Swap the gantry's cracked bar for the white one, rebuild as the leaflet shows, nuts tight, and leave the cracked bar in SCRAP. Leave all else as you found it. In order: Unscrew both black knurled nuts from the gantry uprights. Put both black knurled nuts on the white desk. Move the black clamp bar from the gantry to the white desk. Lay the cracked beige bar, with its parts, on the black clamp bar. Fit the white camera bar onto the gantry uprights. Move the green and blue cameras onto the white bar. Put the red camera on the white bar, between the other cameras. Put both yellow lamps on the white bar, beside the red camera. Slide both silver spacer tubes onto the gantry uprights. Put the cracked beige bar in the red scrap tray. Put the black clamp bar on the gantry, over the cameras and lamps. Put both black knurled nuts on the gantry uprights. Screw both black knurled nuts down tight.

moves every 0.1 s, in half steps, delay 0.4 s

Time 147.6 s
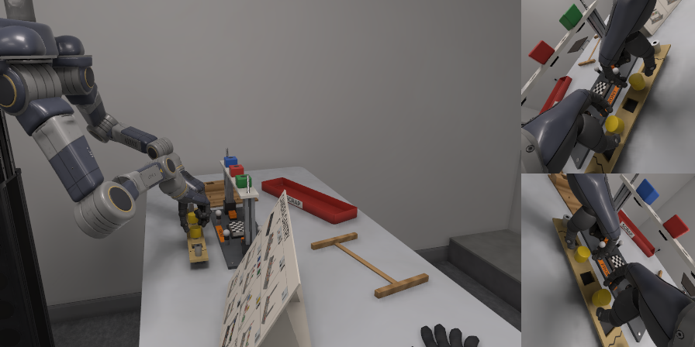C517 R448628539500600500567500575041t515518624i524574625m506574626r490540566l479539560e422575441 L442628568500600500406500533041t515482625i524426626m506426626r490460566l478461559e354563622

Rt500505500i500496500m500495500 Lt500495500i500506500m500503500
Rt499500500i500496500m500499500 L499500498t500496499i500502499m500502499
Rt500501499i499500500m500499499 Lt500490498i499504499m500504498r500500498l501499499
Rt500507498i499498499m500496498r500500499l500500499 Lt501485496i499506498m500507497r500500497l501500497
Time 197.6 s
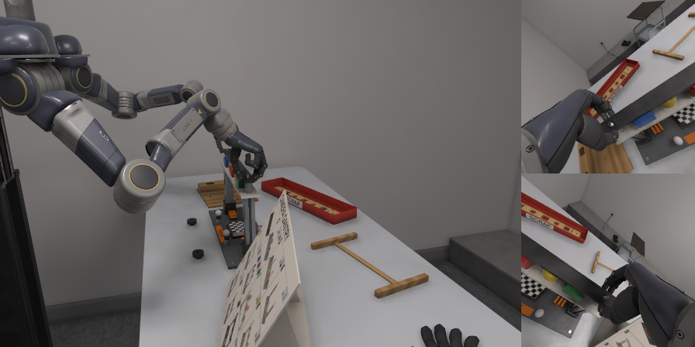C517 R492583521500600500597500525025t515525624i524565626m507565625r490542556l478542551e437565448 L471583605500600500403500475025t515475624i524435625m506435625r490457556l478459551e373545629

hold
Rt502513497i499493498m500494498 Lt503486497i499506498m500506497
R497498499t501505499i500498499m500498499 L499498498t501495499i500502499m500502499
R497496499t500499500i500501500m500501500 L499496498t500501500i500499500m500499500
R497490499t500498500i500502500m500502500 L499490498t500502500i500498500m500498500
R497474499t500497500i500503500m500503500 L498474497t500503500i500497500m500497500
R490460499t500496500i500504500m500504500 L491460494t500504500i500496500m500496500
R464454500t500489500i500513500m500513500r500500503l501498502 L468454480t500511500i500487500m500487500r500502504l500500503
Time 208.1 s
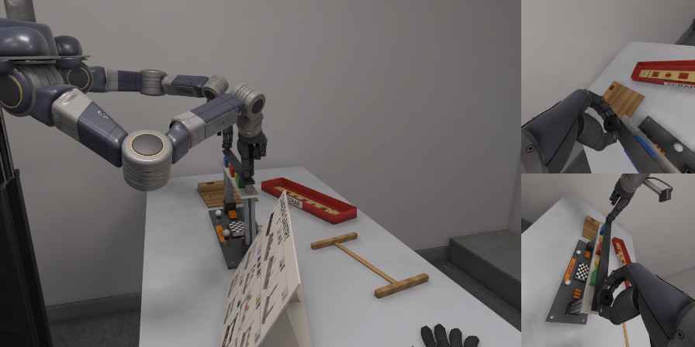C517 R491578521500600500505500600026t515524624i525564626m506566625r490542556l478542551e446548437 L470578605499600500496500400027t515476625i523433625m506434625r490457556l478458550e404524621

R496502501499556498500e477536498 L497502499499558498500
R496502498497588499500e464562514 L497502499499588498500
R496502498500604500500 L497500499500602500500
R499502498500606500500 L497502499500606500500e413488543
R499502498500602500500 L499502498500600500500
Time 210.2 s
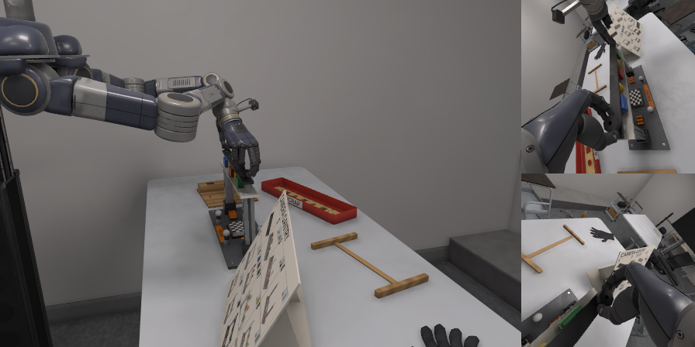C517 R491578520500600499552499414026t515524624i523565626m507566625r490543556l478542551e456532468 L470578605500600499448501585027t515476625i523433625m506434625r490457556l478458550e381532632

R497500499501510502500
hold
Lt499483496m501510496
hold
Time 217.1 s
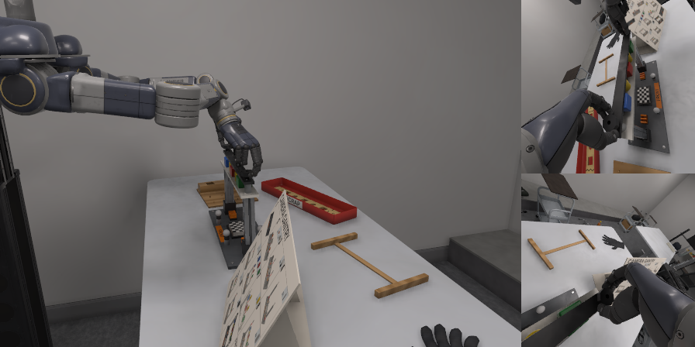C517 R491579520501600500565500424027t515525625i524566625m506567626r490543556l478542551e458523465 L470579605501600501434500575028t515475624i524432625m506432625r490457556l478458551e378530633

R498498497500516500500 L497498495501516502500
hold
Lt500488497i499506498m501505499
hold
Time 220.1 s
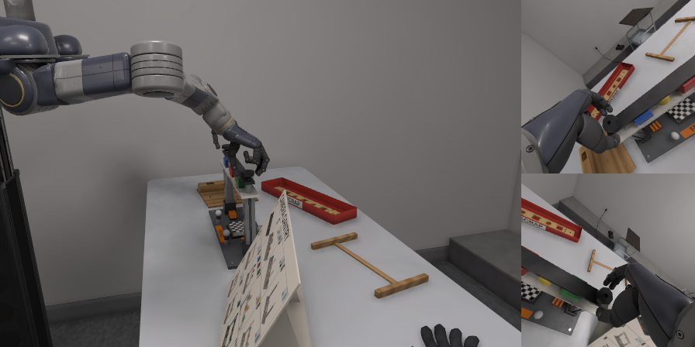C517 R491578520500600500597500525044t515517624i524576626m507576625r490541565l478540558e454506437 L470579604500600500403500476044t515483625i524424625m507423625r490460565l478460558e374523635

R500498500502438499500 L497500499498436501500
R500498500500436500500e499574491 L497498499500436500500
R497500499500434500500e502598506 L498500497500436500500
R497500499500432500500e503600522 L499500498501434502500
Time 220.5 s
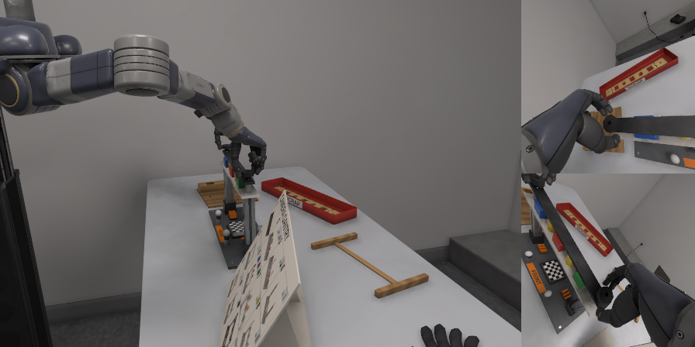C517 R491579520500600499569501572044t515517624i524576626m507576625r490540566l479539560e450505429 L470578605500600501431501428044t515483625i524424625m507423625r490460566l478460559e387524631

R497500499500428500500 L497500499499430503500e554494459
R497500499499426498500 L497500499500428500500e554468459
R497498499499440498500 L498498501502442499500e541460468
R497498499500462500500 L497498499500462500500e526468478
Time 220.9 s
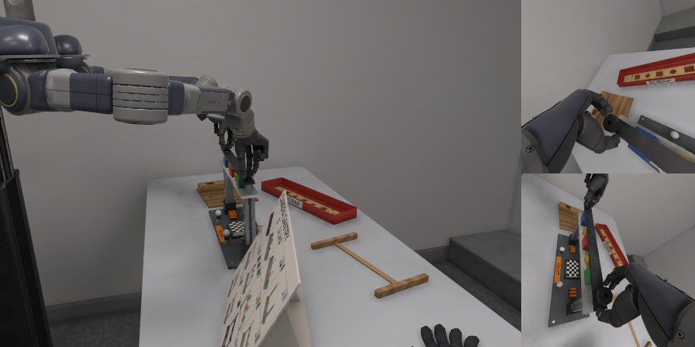C517 R492578520500600500529500596044t515517624i524576626m507576625r490540566l478539560e450520426 L470578604500600500472500404044t515483625i524424625m507423625r490460566l478461559e398526624

R497498499500482500500 L497498499500482500500
hold
L497498499500500500500
hold
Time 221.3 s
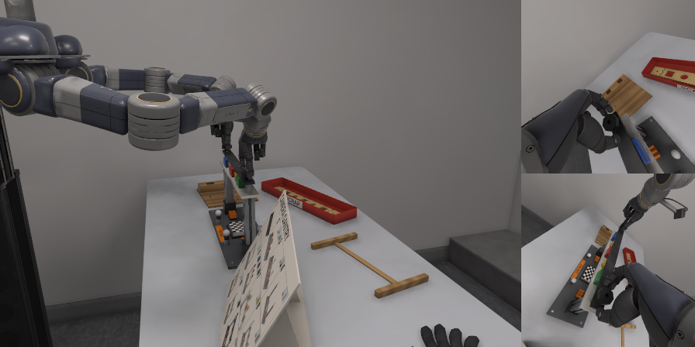C517 R492579520500600500479500598044t515517624i524576626m507576625r490540566l478539560e452529435 L470579604500600501521501402044t515483625i524424625m507423625r490460566l478461559e409521617

hold
hold
hold
R497500502 L498500501
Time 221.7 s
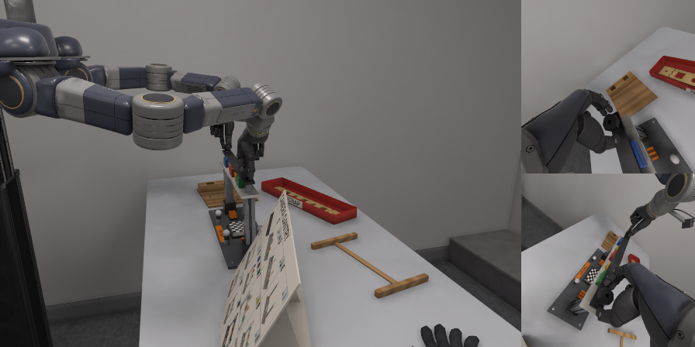C517 R492578520500600500471500596044t515517624i524576626m507576625r490540566l478539560e453529437 L470578604500600500529501404044t515483625i524424625m507423625r490460566l478461559e411519615

hold
L497498502
hold
L497498499
Rt500505500i500494500m500495500 Lt500494500i500504500m500505500
R499498498500502500500 L499498498500504500500e501492497
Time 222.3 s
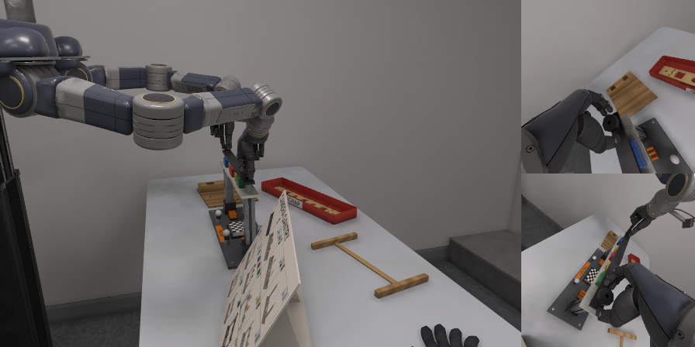C517 R492579520500600500471500596044t515517624i524576626m507576625r490540566l478539560e453529437 L470579605499600500529501404044t515483625i524424625m507423625r490460566l478461559e411519615

R497498499500504500500i500494500e498498501 Li500504500m500505500e502484499
R497500499499506498500t500504500i500494500m500495500 L497500499499504498500t500495500i500504500m500505500
R496500498500506500500t500504500i500494500m500495500e503506501 L496500498500506500500t500496500i500504500m500505500e500490500
R499496498500504500500i500494500m500495500 L497496499500506500500t500495500i500504500m500505500
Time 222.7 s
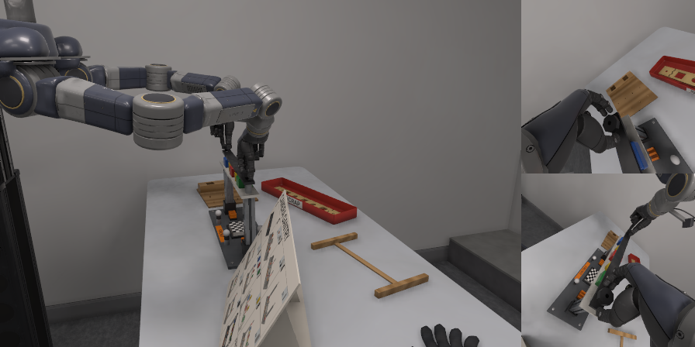C517 R492579520500600500471500596040t515519624i524574626m507574625r490540566l478539560e453529437 L470579605499600500529501404040t515481625i524426625m507426625r490460566l478461559e410519616

R497498499502506499500t500501500i499497499m500499500 L497498499500506500500t500501500i500504501m499500500
R497498499502510499500t500508498i499495498m499497498r500500499l500501499 L497498499500508500500i500504500
R498498497500518500500t501515496i498493497m499494497r500500497l501500497 L497498499500518500500t500492498i499502499m500504498
R497498499500532500500t502518495i499491497m499493497 L499498498500532500500t501484496i499503498m500507497r500500497l501499498
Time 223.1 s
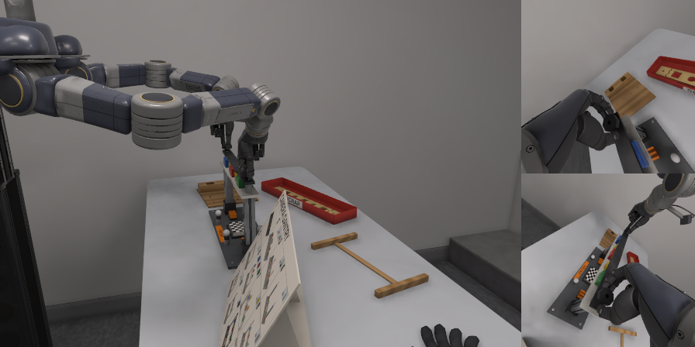C517 R492579520500600500475500597031t515523624i524568626m507569625r490540566l478539560e453529436 L470579605500600500525500403030t515476625i524431625m507431626r490460566l478461559e410516616

R497498499500548500500m500492498r500500497l501501497 L497498499500548500500t500487497i499502499m500506498e473486525
R497496499500564500500i499490498r500500497l501501497 L497498499501566497500t500487497i500504499r500500497l501499497
R497496499501574497500t503516496 L497498499501576497500i500505499m500507498r500500497
R497496499502576499500r500500497l500500498 L496498501500574500500t500486497i500506499r500500497l500500498
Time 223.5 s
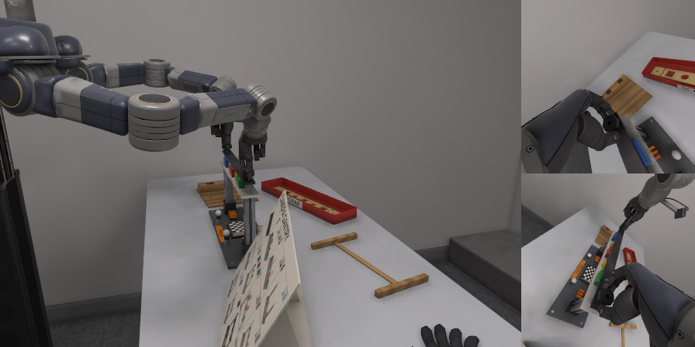C517 R492579520500600500486500599028t514524624i524567625m506568625r490540564l479539558e452529434 L470579605499600500514500401029t515476625i524432625m506432625r490460566l478461559e409515617

R497498499501574502500 L497498499500572500500m500508498r500500497l500500498
R497498499500572500500r500501497l500500498 L500498500500572500500t499484496i499506499r500500497l500500498
R497498499500574500500 L498498501500574500500t500482495i499507498m500509497l500499498e436492530
R499498498500578500500t503514497i498492498m500493498r500501498l500501498 L497498499499576498500r500499497l500499498
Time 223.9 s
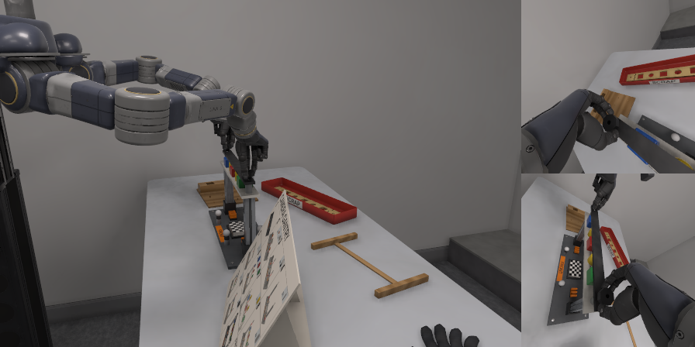C517 R492579520501600500534500594028t514525624i525567626m506568625r490540561l479540555e449525427 L470579605500600500465500406028t516474624i524432625m506432625r490460562l479460556e400512624

R499496498500580500500t503512498i498493498m500494498r499501498e523492545 L497498499499576498500t500482495l500499498e441496523
R500498500500578500500t503511498m500495498 L500498500500574500500l500499498
R498498501502576499500r499501499l500501499 L497498499500574500500
R497498499502572499500t502514497m499494498r500502499e521506565 L497498499499572498500r499499499
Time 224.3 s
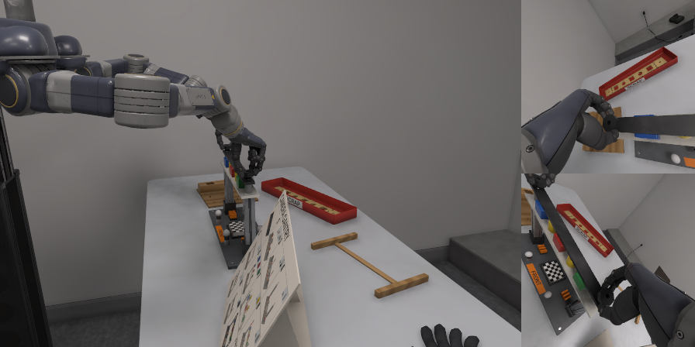C517 R491579520500600500578500563028t515525624i524566626m506568625r490541558l479540553e450519426 L470579605500600501421500439027t516474624i524433625m506432625r490460559l479459554e387511632

R499498498500568500500t503516496i499492498m499493498 L499498498499568498500
R499498498500566500500t502514497m500494498e516502568 L499498498501564497500
R499498498500566500500t502512497i499493498m500495498 L499498498501566497500t499482495r500498499
R499496498500570500500 L499496498500572500500e510580493
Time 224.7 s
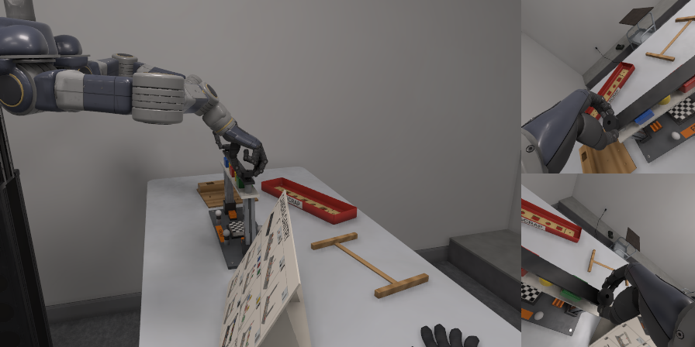C517 R492579520501600501599499510028t515524624i524567626m507568625r490542556l478541551e454519437 L470579605500600500401500490027t516474624i524433625m506432625r490459557l478458551e375510635

R498498497500574500500 L501496497500576500500e527598482
R498498497500582500500e502508575 L499498498500584500500
R496498498500592500500e500484587 L498498497503596501500
R498498497500594500500e496462584 L497498495502596499500
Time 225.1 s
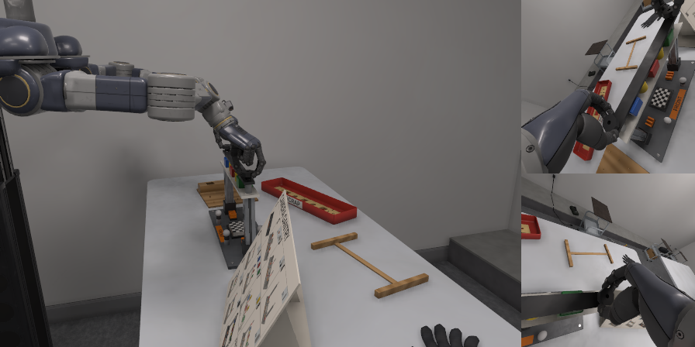C517 R492579520501600501595500467028t515524624i524567626m506568625r490543556l478542551e457520451 L470579605501600500405501532027t516474624i524433625m506432625r490458556l478458551e371517636

R498496497500586500500e492468575 L497498495500586500500
R498496497502566499500 L497498495501568502500
R498496497501542497500 L497498495501546502500
R498496497500522500500 L497498495502524499500
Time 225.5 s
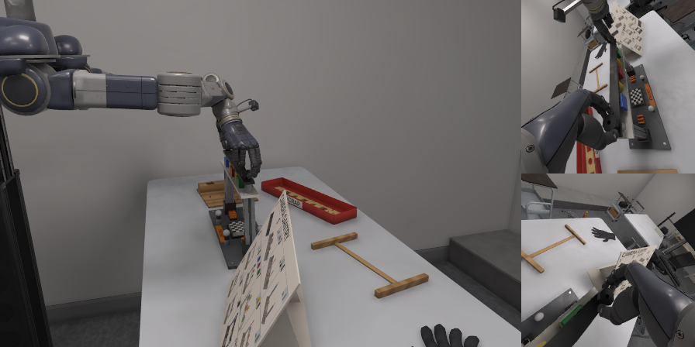C517 R491579520500600500550500413028t515524624i524567626m506568625r490543556l478542551e458520467 L470579605501600500450501586027t515474624i524433625m506432625r490457556l478458551e380530632

hold
L495498496501502502500
hold
hold
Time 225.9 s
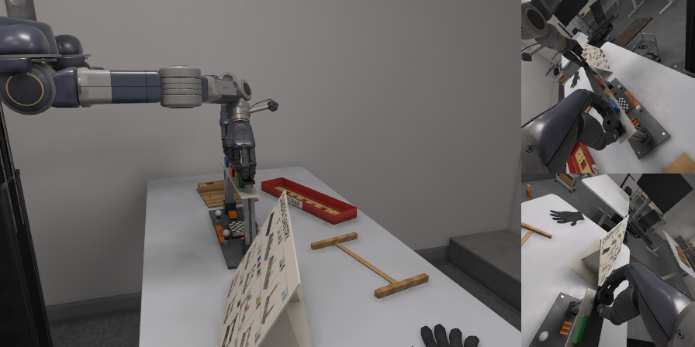C517 R492579520501600500509500400028t515524624i524567626m506568625r490543556l478542551e456517478 L470579605501600499490502600027t515474624i524433625m506432625r490457556l478458551e394528626

hold
hold
R497494495 L497496495
hold
R497494495
